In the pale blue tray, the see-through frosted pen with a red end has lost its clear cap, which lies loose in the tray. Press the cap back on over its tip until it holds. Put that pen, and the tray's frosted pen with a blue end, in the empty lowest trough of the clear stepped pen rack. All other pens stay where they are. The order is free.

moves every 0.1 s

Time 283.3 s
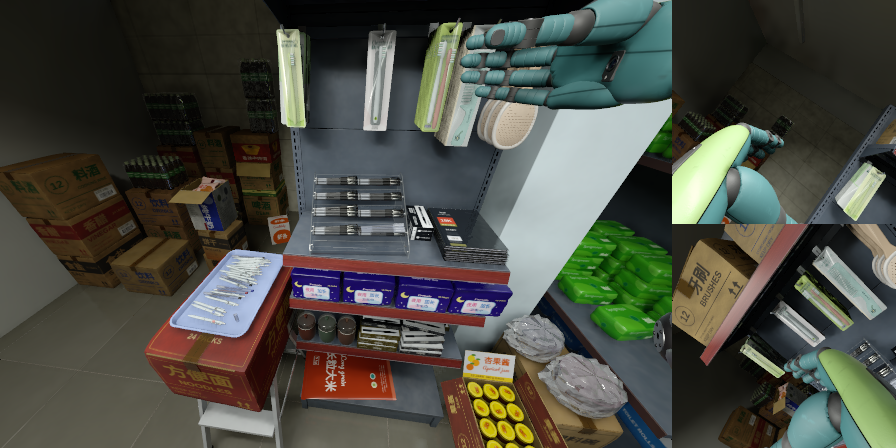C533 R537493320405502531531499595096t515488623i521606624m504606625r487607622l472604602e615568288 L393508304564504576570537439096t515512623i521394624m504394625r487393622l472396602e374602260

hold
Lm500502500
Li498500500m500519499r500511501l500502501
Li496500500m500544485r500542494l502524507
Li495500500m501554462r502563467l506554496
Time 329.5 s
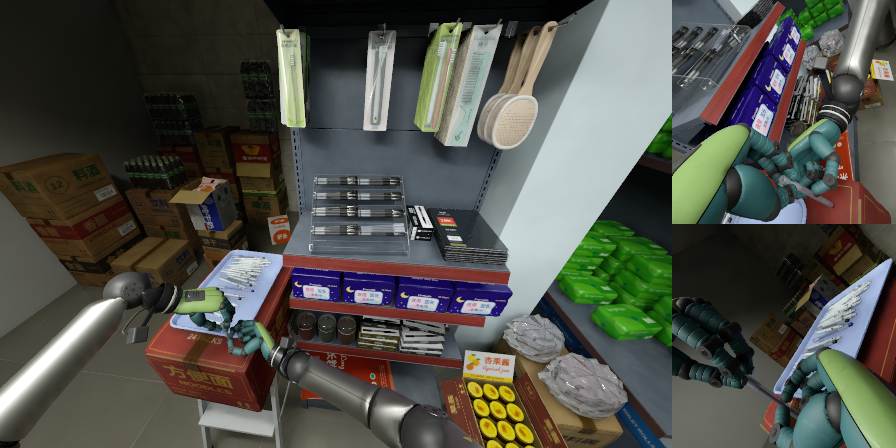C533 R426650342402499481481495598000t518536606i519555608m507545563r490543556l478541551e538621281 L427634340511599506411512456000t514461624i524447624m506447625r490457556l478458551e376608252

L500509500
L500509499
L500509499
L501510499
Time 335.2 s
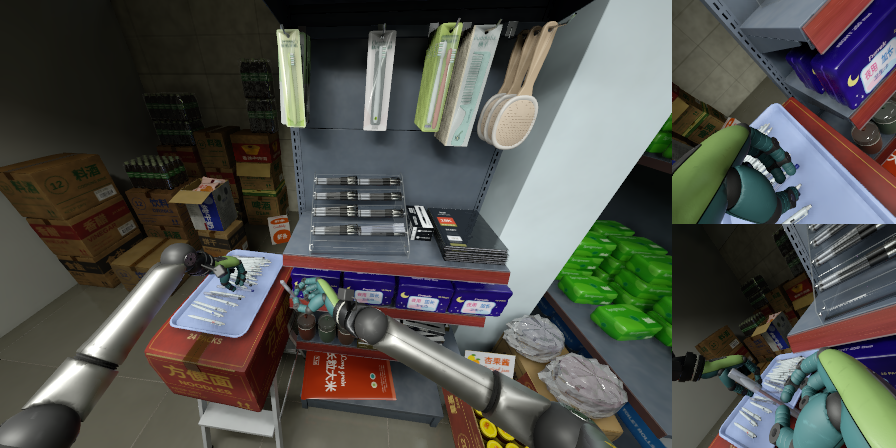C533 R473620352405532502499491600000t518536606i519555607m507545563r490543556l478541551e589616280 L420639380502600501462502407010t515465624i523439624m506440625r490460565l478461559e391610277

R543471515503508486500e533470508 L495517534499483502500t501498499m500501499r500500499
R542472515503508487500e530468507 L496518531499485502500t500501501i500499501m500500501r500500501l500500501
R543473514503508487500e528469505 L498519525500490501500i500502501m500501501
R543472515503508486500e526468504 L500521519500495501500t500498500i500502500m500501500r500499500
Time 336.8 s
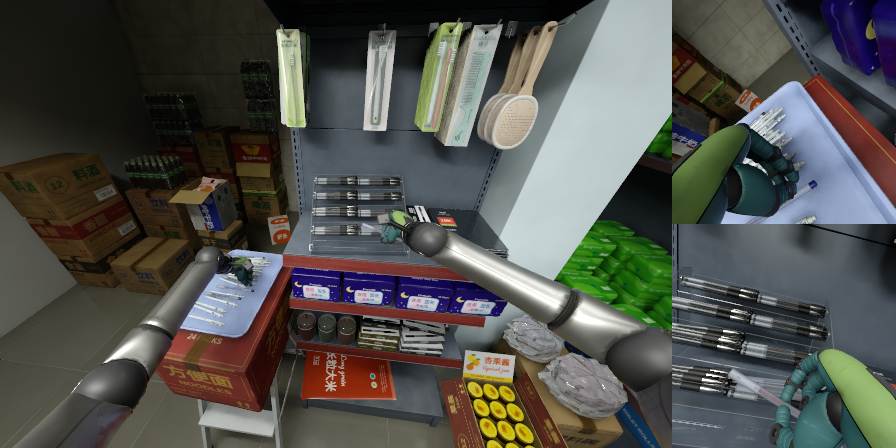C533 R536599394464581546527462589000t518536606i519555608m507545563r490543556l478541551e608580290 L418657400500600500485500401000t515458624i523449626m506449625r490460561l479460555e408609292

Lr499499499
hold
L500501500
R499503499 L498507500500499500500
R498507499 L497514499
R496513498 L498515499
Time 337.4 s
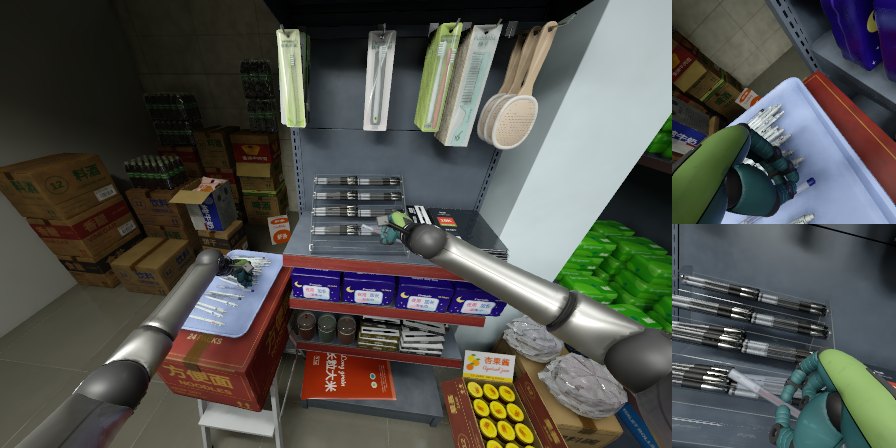C533 R536600393464581546527462589000t518536606i519555608m507545563r490543556l478541551e608581290 L418660400500600500485500401000t515458624i523449626m506449625r490459561l479460555e408609292

R495517498 L499512500
R496518498 L500508500
R497517498 L500506500
R498513498 L500506500m500501500
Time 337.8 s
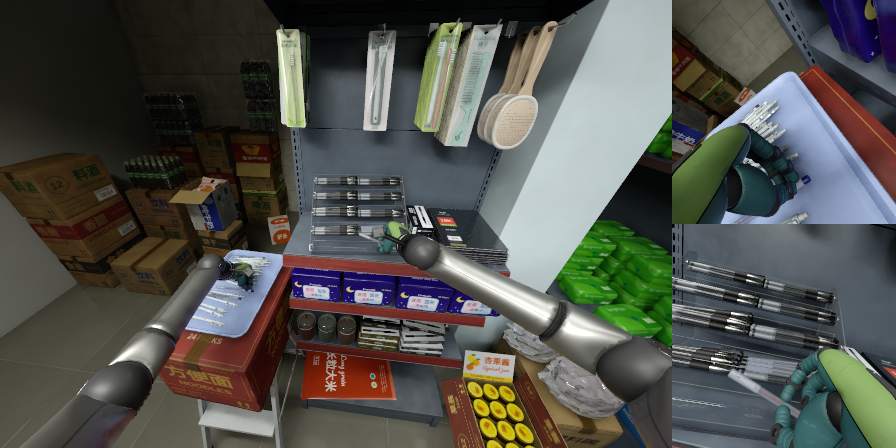C533 R534608392464581546527462588000t518536606i519555608m507545563r490543556l478541551e607586290 L418663400500600500485500401000t515458624i523449626m506449625r490459561l479460555e409610292

R499510499 L500505500t501493498i500504499m500503499
R499506500 L503505499r500499499
R499504501 L508504498l500500499
R500502501 L515504497
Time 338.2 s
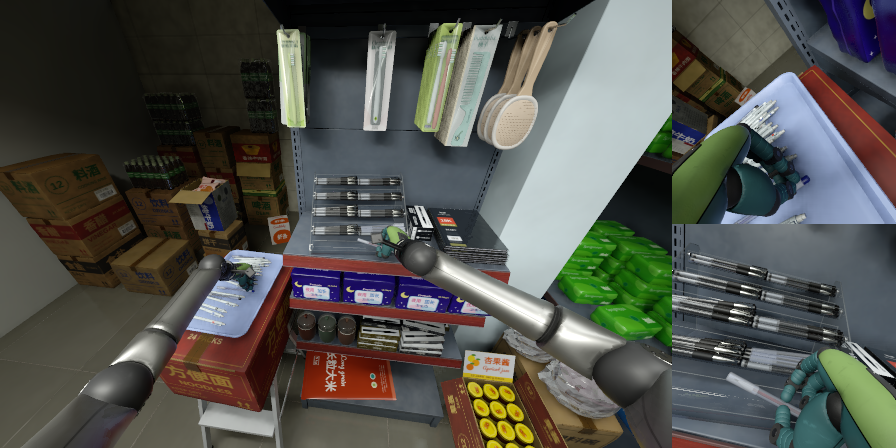C532 R534611392464581546527462588000t518536606i519555608m507545563r490543556l478541551e606588289 L419663400500600500486500401000t515458624i524450626m507448625r490459560l478460555e410610292

Rt500503499 L519504496
Rt500501500i500499500 L517504496t501494498r500500499
Rt500499500i500501500 L512504497
R500500500t500498500i500501500 L506502498t501494498
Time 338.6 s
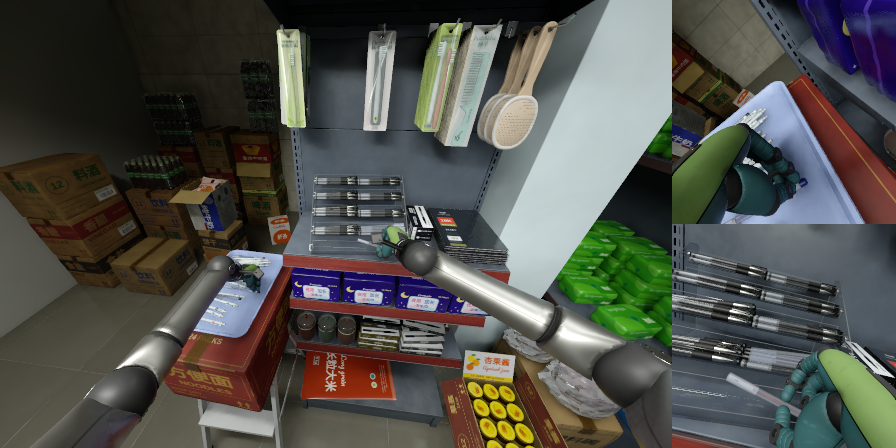C532 R534611392464581546527462588000t518536606i519556608m507545563r490543556l478541551e606588289 L425663399500600500485500401000t514457624i524450626m507449625r490459559l478460554e411612291

R500499499t500499500i500499499 L503499499
R500497498i500500499 L501494499
R500495498t500495502i500504500e502494501 L500489499
R501493498t500492502i499509500m500499505r500499502l501498502 L499487500t501492497i498504498m499504498l501499499
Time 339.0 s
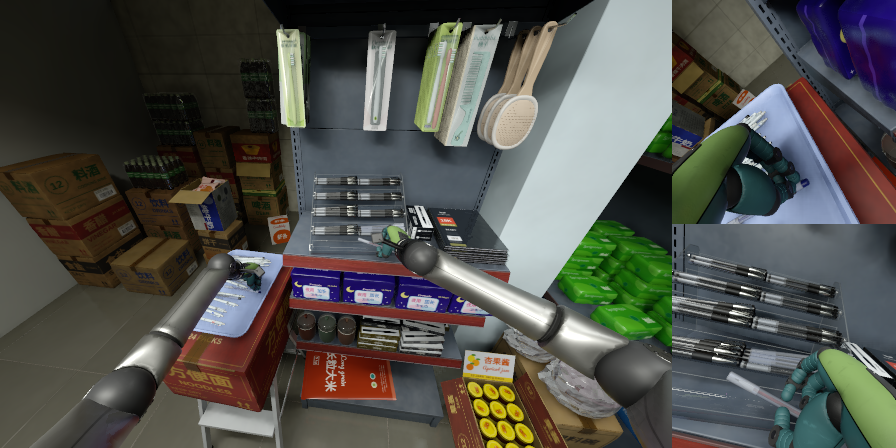C533 R534610392464581546527462588003t518533606i519557607m507545563r490543556l478541551e607587289 L426661398500600500485500401000t515457624i524450626m506449625r490459559l478460554e411612291

R502490496t500495501i499507500m500499506r500498506l501498505 L500488501t501491497r500499498
R504483493t500500499m500500506r500498504l501498505 Ll500499498
R507477489500500499500t500501499i500502500m500500506r500497504 L500498500m500504498r500499498
R511478484503499497500i500501500m500499505r500498503l500500502 Li499505498r500499498
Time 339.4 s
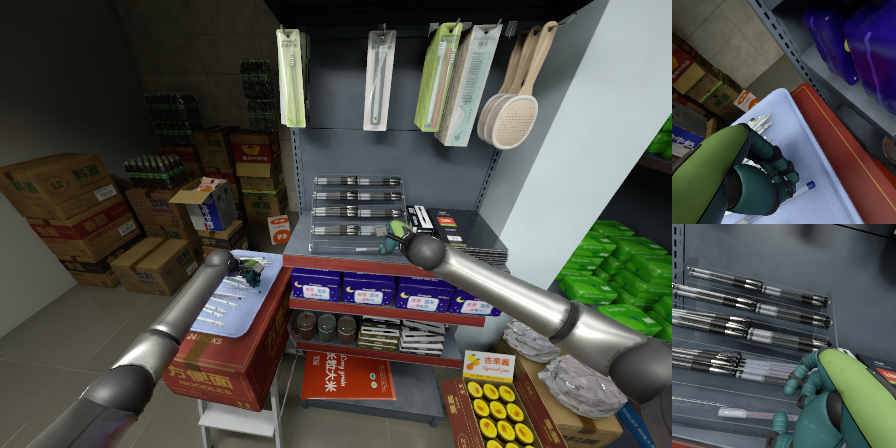C533 R536603389465582546527462588010t518529607i518564607m507544570r490540561l479539556e610584288 L426658399500600500485500401000t515456624i523449625m506449625r490458557l478459552e410611291

R518481479506497494500t499497500i499503500r500499503l500500502 Ll500500499
R523488475508495492500i499502500 Lt501497499i500502499m500501499
R526493473510494490500i499502500m500500501r500500502l500500502e530493470 Lr500501502l501500501
R528495471511494489500t500498500i500502500e531493466 Lr500501503l501501502
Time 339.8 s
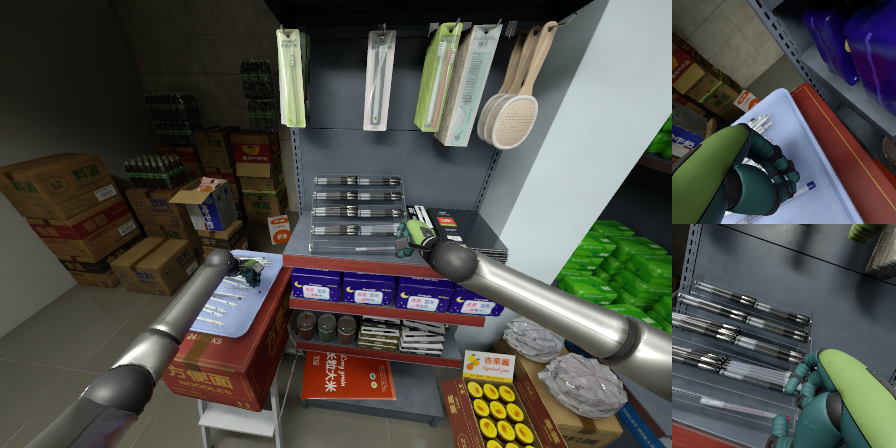C533 R545596378471579554516448584014t517527607i517567608m507543574r491539564l479539558e621581278 L426658399500600500485500401000t515457624i524449625m506449625r490457557l478459551e410611291

R529496470511494489500t500497500i500503500r500501501e529494462 Lt500497499r500501503l501501503
R529496470511494489500t500496500i500504500r500501501e527493459
R529495470511494489500t500498500i500502500 Lr500500501
R529495470511494489500t499497500i499503500 Lr500500501
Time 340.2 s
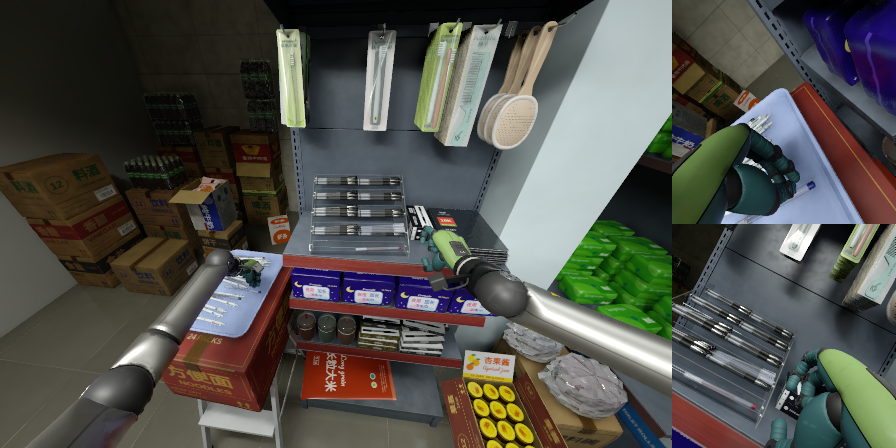C533 R558594365480573565499433574019t517523606i517571608m507543574r491540566l478539559e634577260 L426658399500600500485500401000t515457624i524449625m506449625r490458560l479460554e410611291

R528496472510494490500
R519498480507496493500t500497500i500503500
R511499489504498496500i500501500
R505500496502499498500t500499500
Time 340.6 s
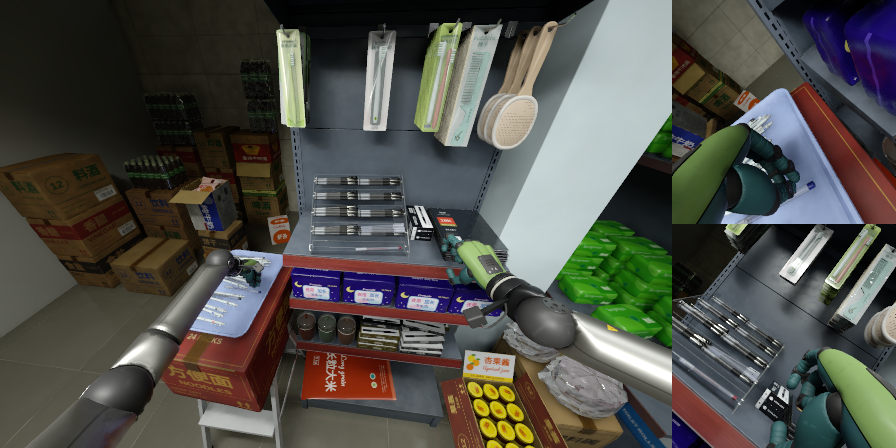C533 R567592357484567572486426566024t517520606i517574608m507543574r491540566l478539559e640574246 L426658399500600500485500401000t515457624i524449625m506449625r490458560l479460554e410611291

hold
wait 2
R500500500
Lt500503501i501494502m500504498
Lt500519503i501478504m499511485r500501501l500500501
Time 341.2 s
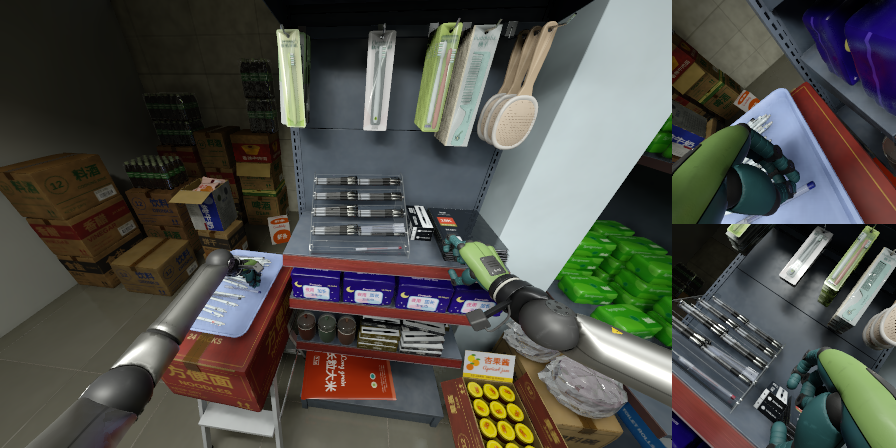C533 R568592356484567573485426565024t516520606i517574608m507543574r491540566l478539559e640574245 L426658399500600500485500401000t515458624i525448626m506449625r490458560l479460554e410611291

Lt498540503i497463503m498513467r500501503l500500502
Lt500540500i492456497m500506460r500501505l500501504
Lt501532497i492469495m501498471
Lt501520495i494484495l501501503
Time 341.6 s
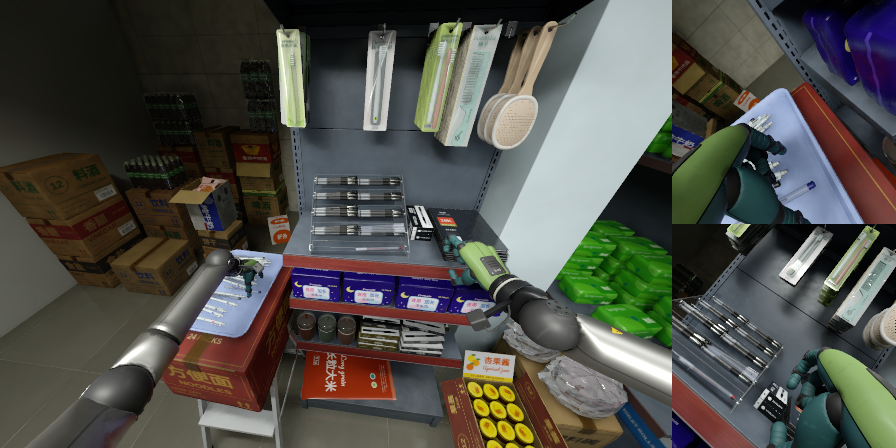C533 R568592356484567573485426565024t516520606i517574608m507543574r491540566l478539559e640574245 L426658399500600500485500401055t515501626i518401626m505460581r490460565l478461558e410611291

Lt500511497m501498496r500500501l500500501
Lm500498497l500500501
Li499496499m500498497
Lt500501500
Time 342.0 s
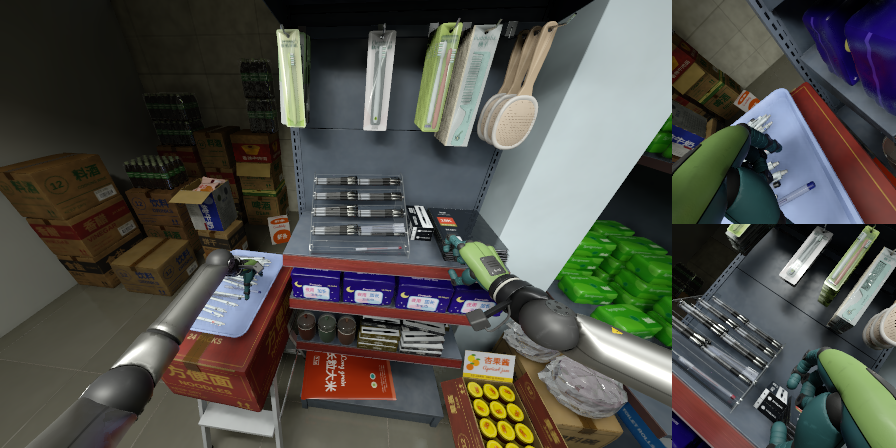C533 R568592356484567573485426565024t516520606i517574608m507543574r491540566l478539559e640574245 L426658399500600500485500401069t515512623i516398625m506457575r490460566l478461560e410611291

hold
hold
hold
Lt500495502i500510502
Lt500489502i500516501
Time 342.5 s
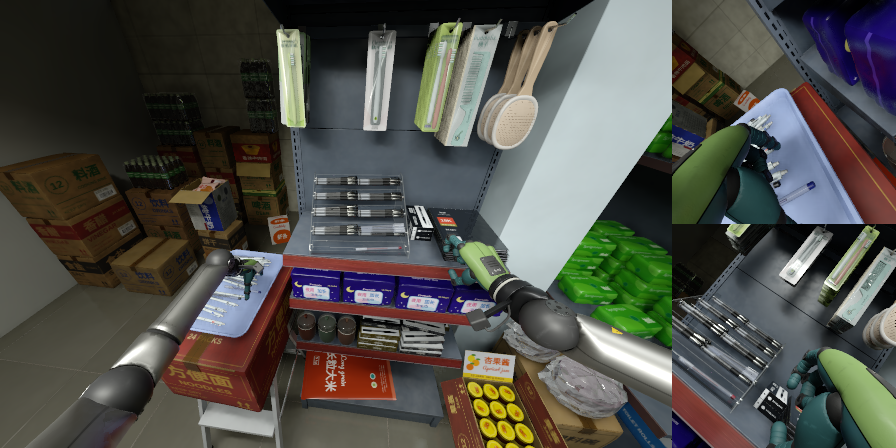C533 R568592356484567573485426565024t516520606i517574608m507543574r491540566l478539559e640574245 L426658399500600500485500401069t515511623i515397625m506456574r490460566l478461560e410611291

L500501500t500489501i500515497
L500501500500501500500t500489500i500511490
L500501500t500491495i501511483
L499501500t500490489i501510487
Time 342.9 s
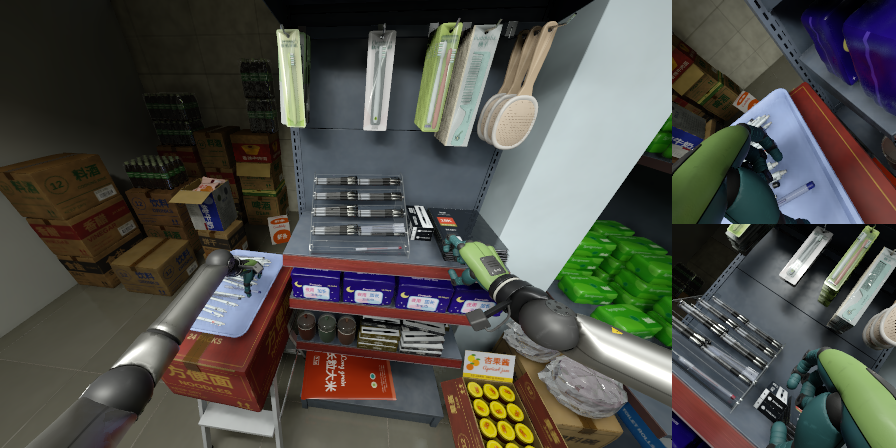C533 R568592356484567573485426565024t516520606i517574608m507543574r491540566l478539559e640574245 L426658399500600500484500401043t515496624i516419615m506456574r490460566l478461560e410611291

L499502500t501489483i501510493
L499503500500501500500t501490487i501510499
L500503500t501488493i501512500
L500503500t501489498i501505500
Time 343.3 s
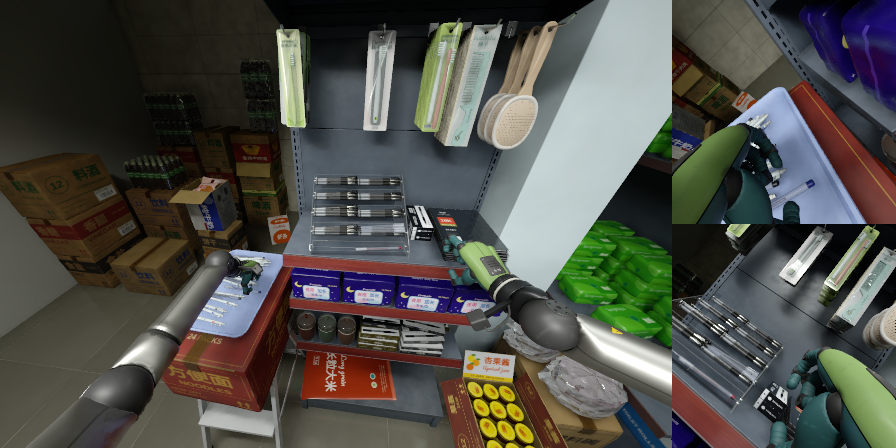C533 R568592356484567573485426565024t516520606i517574608m507543574r491540566l478539559e640574245 L425659399500600500484500401022t517482607i517432608m506456574r490460566l478461560e410611291

L499503500500501500500t501489499i501505500
L499504500
L499503500t500495500
L499504500t499502499i500504498m500500499l500500499
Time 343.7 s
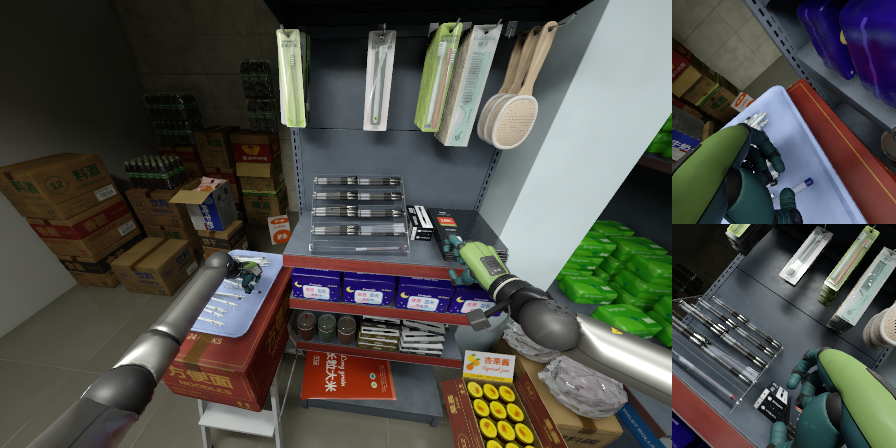C533 R568592356484567573485426565024t516520606i517574608m507543574r491540566l478539559e640574245 L425661399500600500483500402009t517470607i518437608m506457574r490460566l478461560e410611291

L499505500500501500500t500503500i500501500m500499500l501500500
L499505500t500500499i500501500m500500501
L499505500t501494498i501505498m500500499r500500499l500500499
L499505501t500499500i499499500m500501500r499500500l500500501
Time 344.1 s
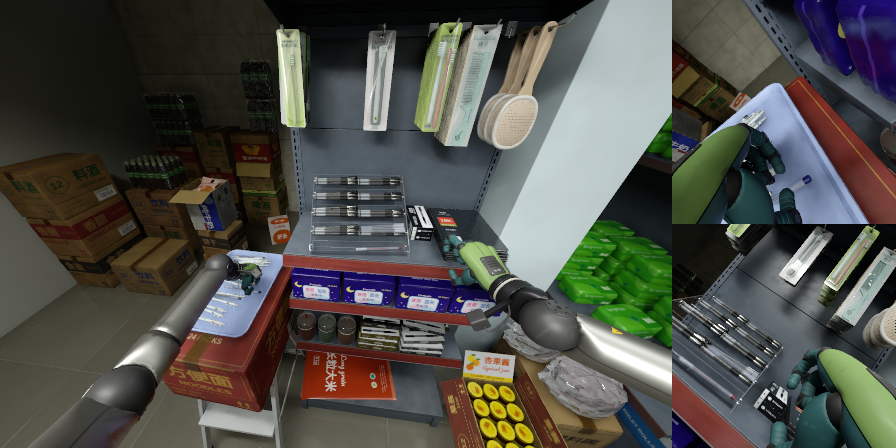C533 R568592356484567573485426565024t516520606i517574608m507543574r491540566l478539559e640574245 L425663399500600500482500402007t517470605i518440607m506456574r490460566l479461559e411612291

L498506501500501500500t500499501i499498501m500500501l500500501
L498505500m500500501r500500501
L499503500i500499500
hold
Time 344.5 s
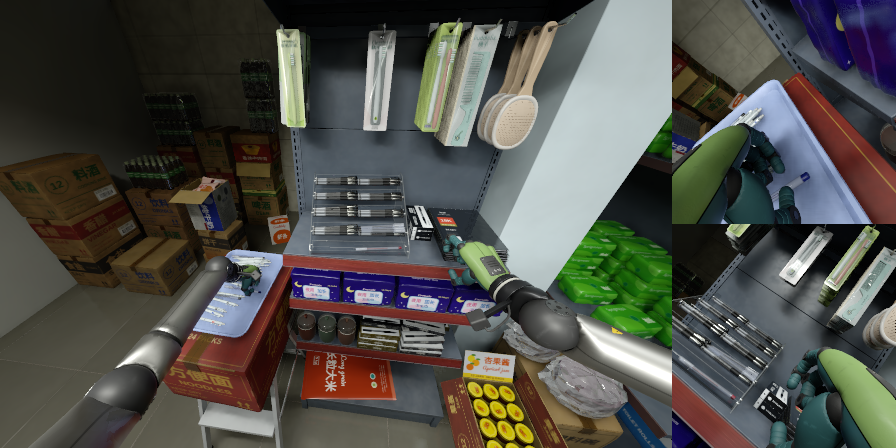C533 R568592356484567573485426565024t516520606i517574608m507543574r491540566l478539559e640574245 L424665399500600500481500402007t517469606i518438608m506457575r490460566l479461560e411612292

hold
hold
L500503500
L500507500
L500509500
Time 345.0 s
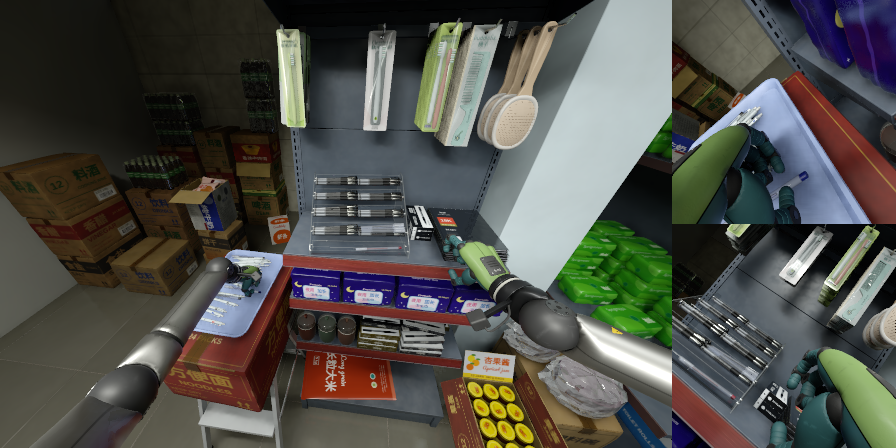C533 R568592356484567573485426565024t516520606i517574608m507543574r491540566l478539559e640574245 L424666399500600500481500402007t517469606i518438608m506457575r490460566l479461560e412612292

L500509500
L500507500
L500506500
hold
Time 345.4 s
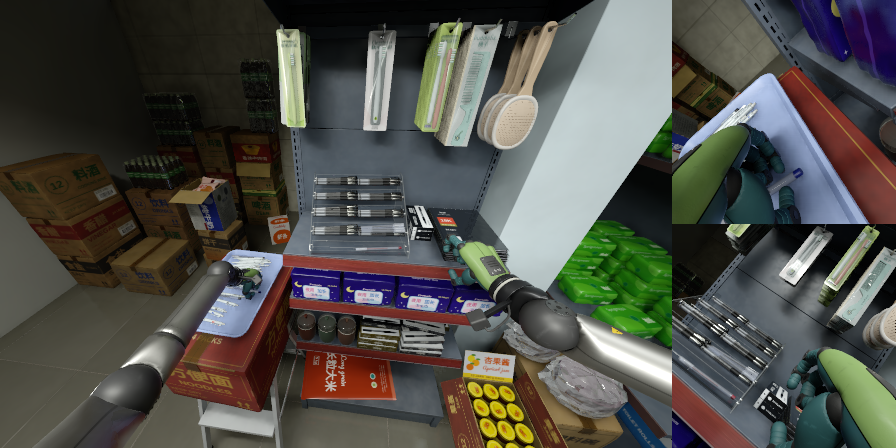C533 R568592356484567573485426565024t516520606i517574608m507543574r491540566l478539559e640574245 L424669399500600500481500402007t517469606i518438607m506457575r490460566l479461560e413612292

hold
L500503499t500497500i500502501
Lt500495500i500504501
Li500504501
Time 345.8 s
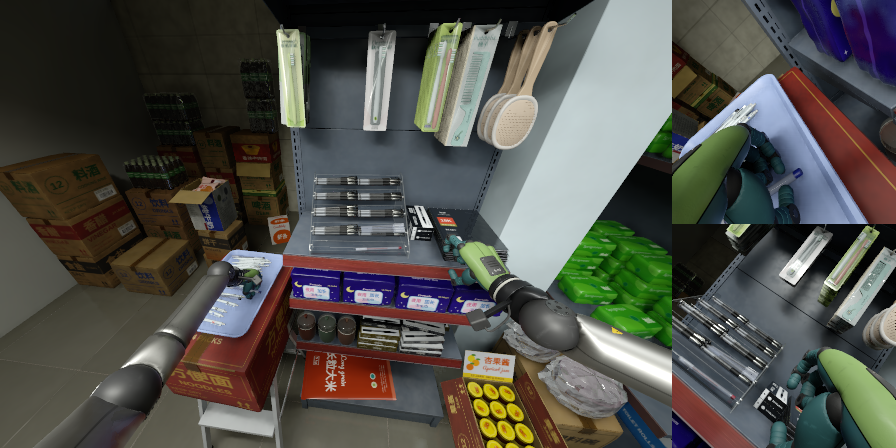C533 R568592356484567573485426565024t516520606i517574608m507543574r491540566l478539559e640574245 L424670399500600500481500402005t517468606i518439607m506457575r490460566l479461560e413612292

Li500505500
Lt500498500i500505500
hold
Lt500501499i500501500m500500499r500500499l500500499
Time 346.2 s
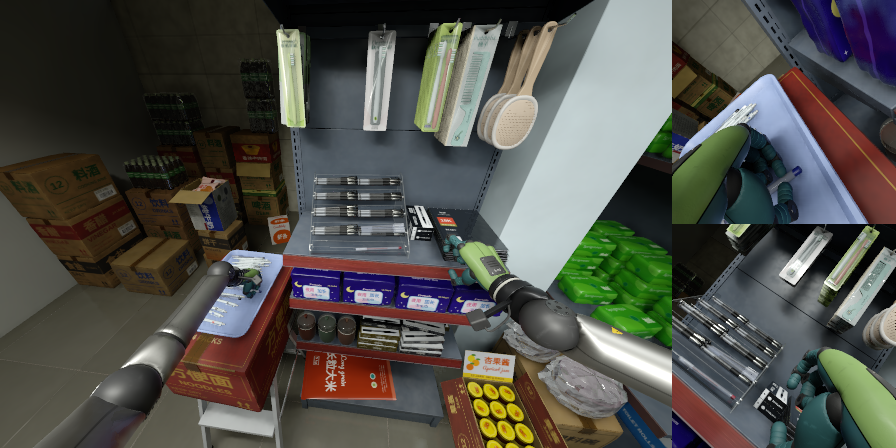C533 R568592356484567573485426565024t516520606i517574608m507543574r491540566l478539559e640574245 L424669399500600501481501402000t517464607i519444608m506457574r490460566l479461560e413612292

Lt501498497i501502498m500500497r500500497l500500497
Li501503498m500500497l501500497
L500502499t501496498i501504499m500500497r500500497
Lm500500497r500500497l501499497
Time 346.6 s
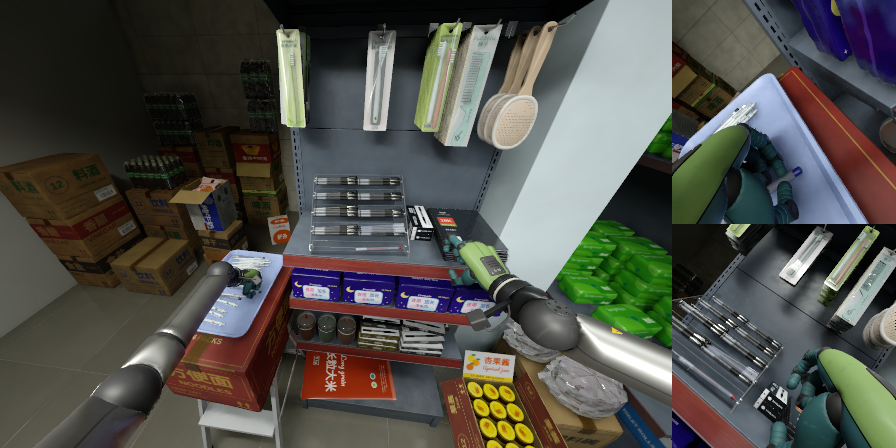C533 R568592356484567573485426565024t516520606i517574608m507543574r491540566l478539559e640574245 L424670399500600500481500402000t518464605i519444607m506457571r490460563l479461557e413612292

Lm500500497r500500497
Lt500496499m500500497r500500497l500500498
Lm500500497r500500497l500500498
L500500499m500500497l500500498
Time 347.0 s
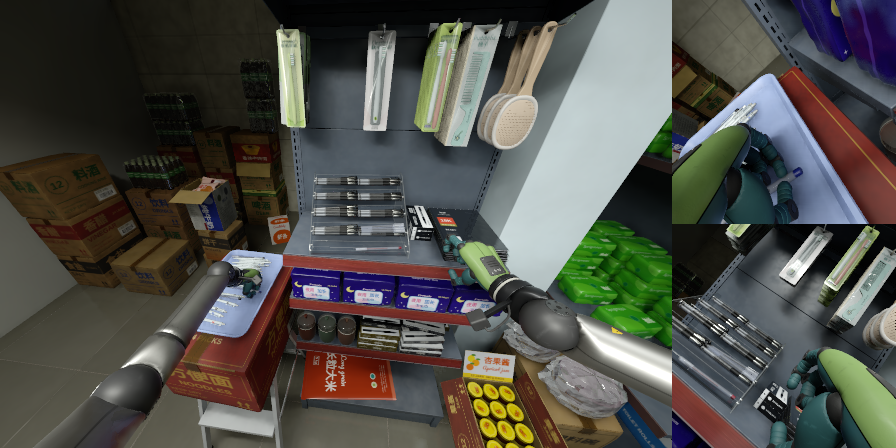C533 R568592356484567573485426565024t516520606i517574608m507543574r491540566l478539559e640574245 L424670399500600500481500402000t518464606i519445607m506457567r490460559l479460554e413612292

L500498499
L500494500i500504498m500499497r500499498l500499498
L500489500
L500484499
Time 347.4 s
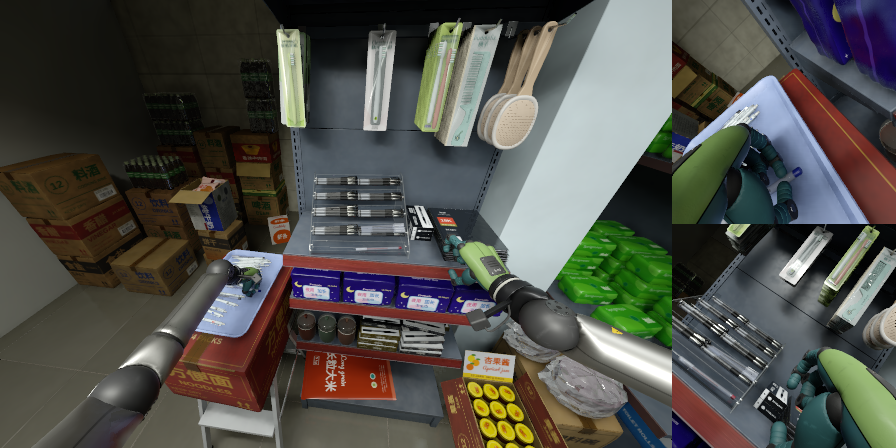C533 R568592356484567573485426565024t516520606i517574608m507543574r491540566l478539559e640574245 L424667399500600500481500402000t517464606i519445607m506456564r490459557l478459552e412612291

L499479496m500499499r499499499l500499499
L499468490
L499457485
L499452482r500498499
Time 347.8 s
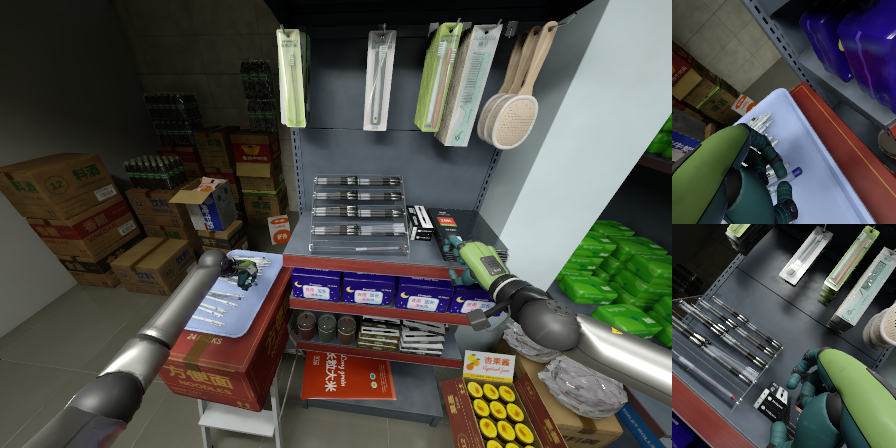C533 R568592356484567573485426565024t516520606i517574608m507543574r491540566l478539559e640574245 L424653395500600500481500402000t517464606i519445607m506455563r490458556l478458551e406612288

L499450481
L499448481
L501448481
L505451482500500499500
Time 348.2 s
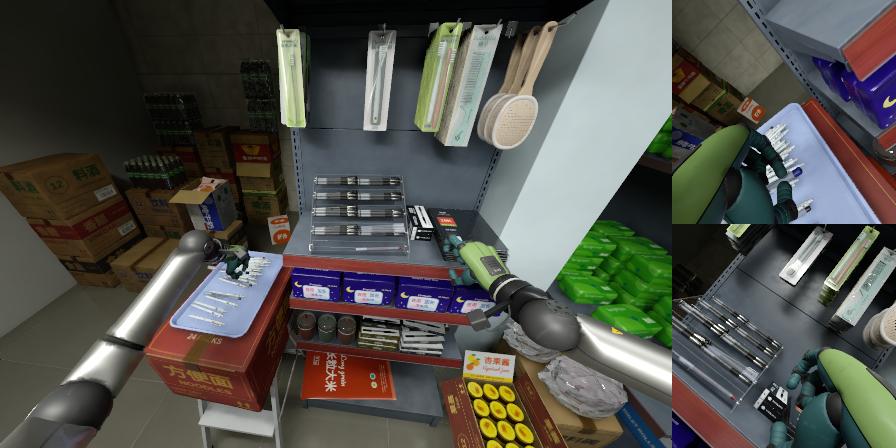C533 R568592356484567573485426565024t516520606i517574608m507543574r491540566l478539559e640574245 L424631386500600500481500402000t517464606i519445607m506455563r490457555l478458551e398609285

L511454485502499498500
L524459490504498496500
L535464494506498495500
L541467496508497494500
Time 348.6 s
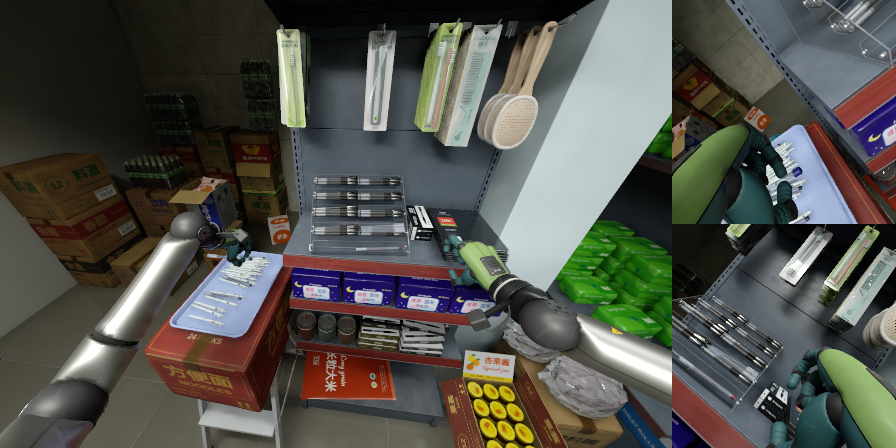C533 R568592356484567573485426565024t516520606i517574608m507543574r491540566l478539559e640574245 L434613381505600507484508402000t517464606i519445607m506455563r490457555l478458551e398607286

L542468496508497494500
L542469496508497494500
L543470497508497494500
L545478500507498495500
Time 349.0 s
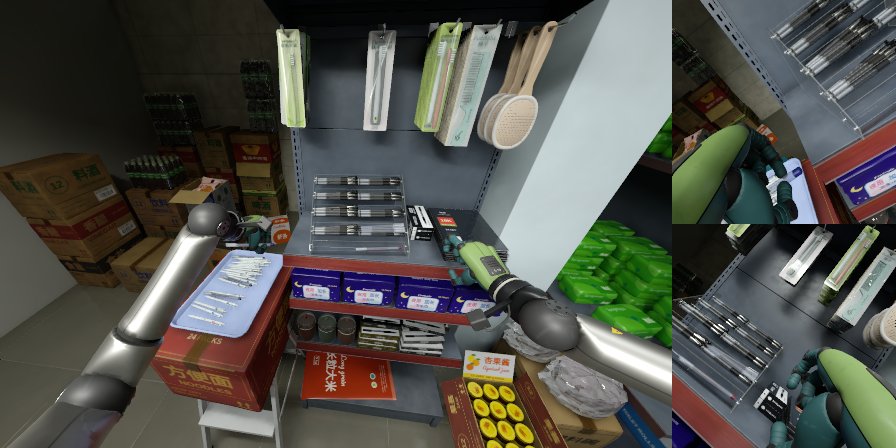C533 R568592356484567573485426565024t516520606i517574608m507543574r491540566l478539559e640574245 L453599380513597520490522403000t517464606i519445607m506455563r490457555l478458551e406609291

L548486503506498495500
L550495507505498496500
L552502509505498497500
L553506511505498497500
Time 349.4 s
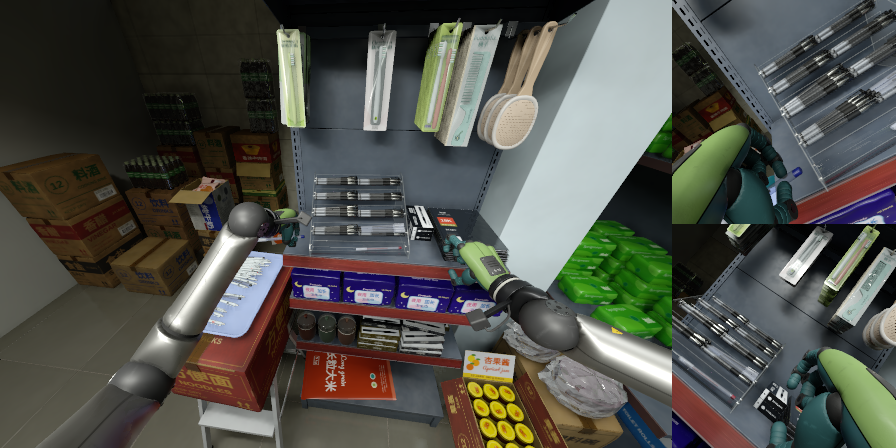C533 R568592356484567573485426565024t516520606i517574608m507543574r491540566l478539559e640574245 L475596383518594529494530405000t517464606i519445607m506455563r490457555l478458551e420611296

L553507511505498497500
L552507511505499497500e532500508
L553506511505499496500e522491511
L550505511504498496500e516484514
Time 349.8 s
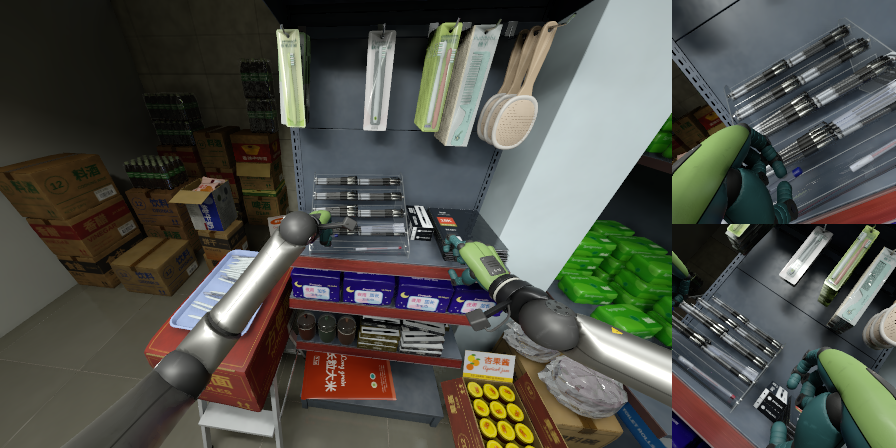C533 R568592356484567573485426565024t516520606i517574608m507543574r491540566l478539559e640574245 L499599389522591535498537407000t517464606i519445607m506455563r490457555l478458551e433610300

L547506509504498497500e522488511
L536505507504499498500e522495505
L523503504
L510501502501500499500
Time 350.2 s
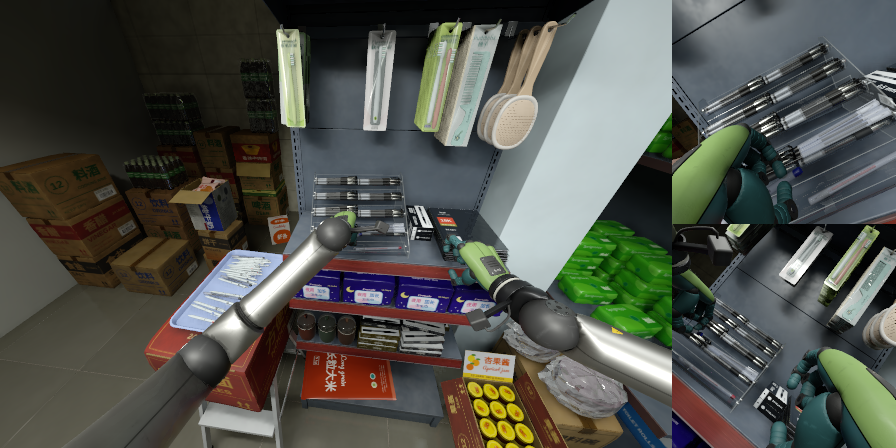C533 R568592356484567573485426565024t516520606i517574608m507543574r491540566l478539559e640574245 L514601392524589540501541409000t517464606i519445607m506455563r490457555l478458551e442606304

L503500501
hold
hold
L499503500
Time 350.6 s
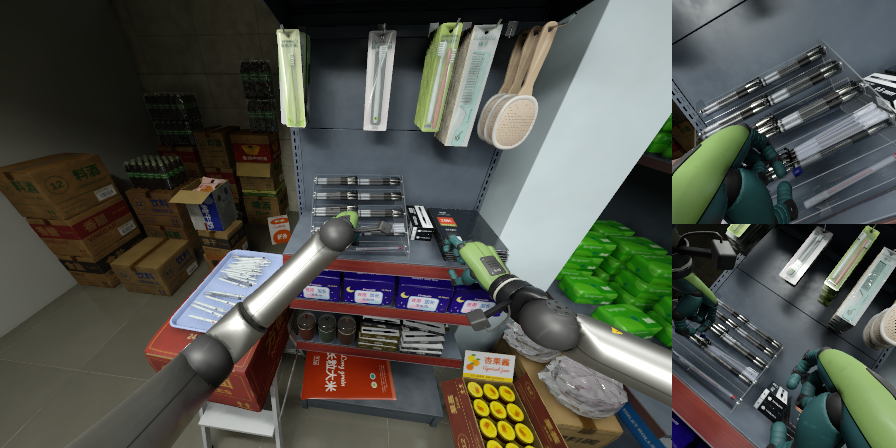C533 R568592356484567573485426565024t516520606i517574608m507543574r491540566l478539559e640574245 L515601392524588540501541409000t517464606i519445607m506455563r490457555l478458551e442607304

L499506500
L497511501
L497516502500501500500
L497516501
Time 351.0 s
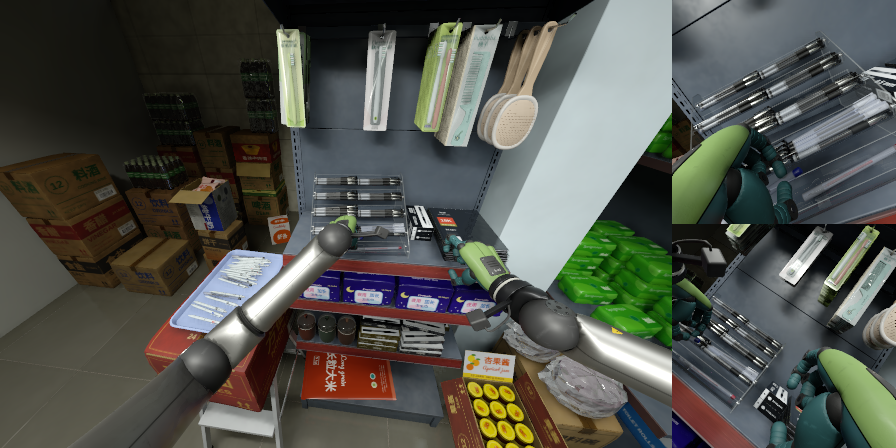C533 R568592356484567573485426565024t516520606i517574608m507543574r491540566l478539559e640574245 L515604393524588540501541409000t517464606i519445607m506455563r490457555l478458551e441609302

L498513501
L499511500
L499509500
L500505500
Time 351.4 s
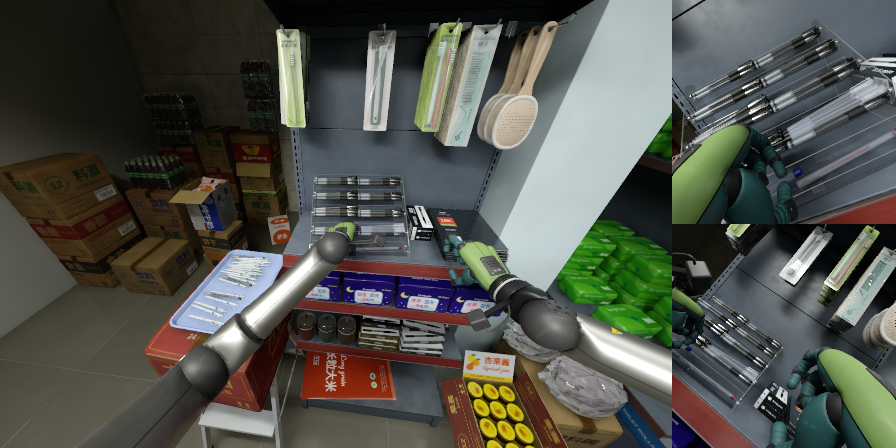C533 R568592356484567573485426565024t516520606i517574608m507543574r491540566l478539559e640574245 L514610393525588540500541409000t517464606i519445607m506455563r490457555l478458551e440611300

L500503500
L500501500
Lt501498500
Lt500499500i500501499
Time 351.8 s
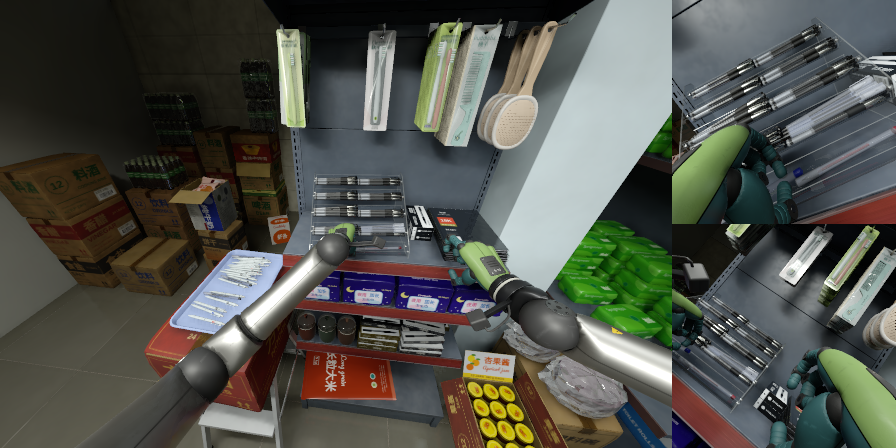C533 R568592356484567573485426565024t516520606i517574608m507543574r491540566l478539559e640574245 L514611393525588540500541409000t517464606i519445607m506455563r490457555l478458551e440611300

Lt500501500i500499500
Lt500501500
Lt500502500i500498500
Lt500502500
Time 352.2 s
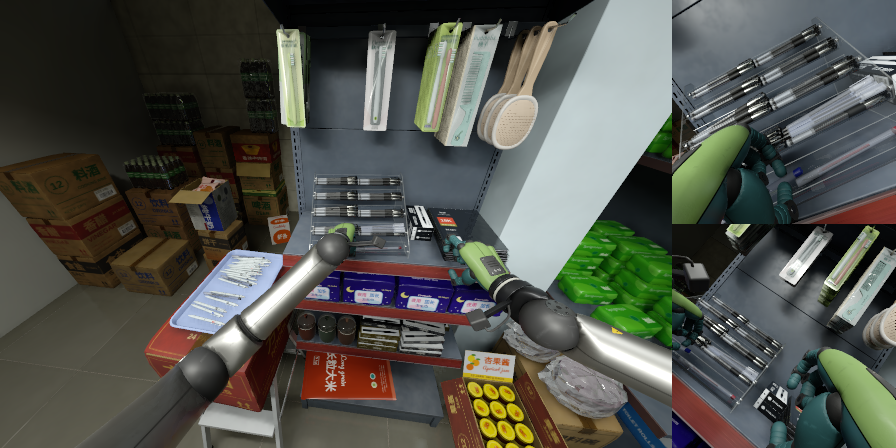C533 R568592356484567573485426565024t516520606i517574608m507543574r491540566l478539559e640574245 L514611393525588540500541409001t517465606i519443608m506455563r490457555l478458551e440611300

Lt500502500
hold
L500500500t500504501i500498500
L500499500t500506502i500497500
